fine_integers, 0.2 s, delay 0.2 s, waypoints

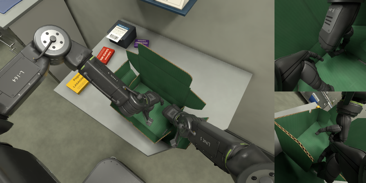R 504 -84 33, 19 -4 -98, 21 98 0, 0, tips 6 27 92, 17 38 90, 6 38 50, -8 36 44, -18 35 42. L 503 -1 44, -1 0 -100, -99 14 1, 50, tips 16 6 103, 27 -75 107, 5 -37 63, -8 -34 55, -18 -33 50. Base. Camera 267 -164 751, 32 34 -89, 61 -79 -8
50390,-8361,3278,3090,29301,-257,0,645,2665,9207,1690,3772,9001,586,3812,4954,-818,3601,4422,-1826,3473,4250,50252,-60,4352,20486,-23699,-20,4984,1601,640,10283,2652,-7524,10683,542,-3684,6275,-844,-3353,5533,-1802,-3286,5046,0,0,0

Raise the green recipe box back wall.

50118,-8352,1998,3153,29669,-58,0,1726,5216,7389,2063,2303,7466,543,3865,5339,-900,3599,4670,-1749,3376,4350,48173,5913,12352,20289,-23947,54,5785,1284,1053,10378,1426,-8820,10382,543,-3679,6314,-863,-3366,5459,-1787,-3288,5080,13,-17,-6
